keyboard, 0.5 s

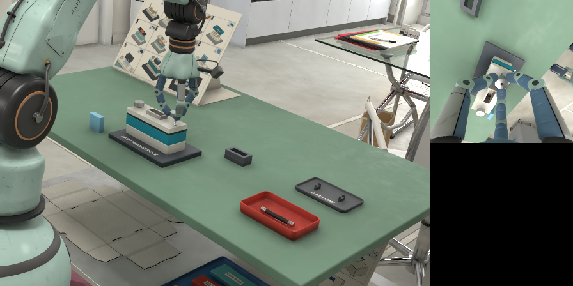R -36 531 1390, 0 100 0, -75 0 -66, 19, tips 0 -16 146, 15 9 147, -17 9 146. Base. Camera 629, 4 40 92, 99 -10 0

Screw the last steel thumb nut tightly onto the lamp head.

> d2 f5 q8 x15
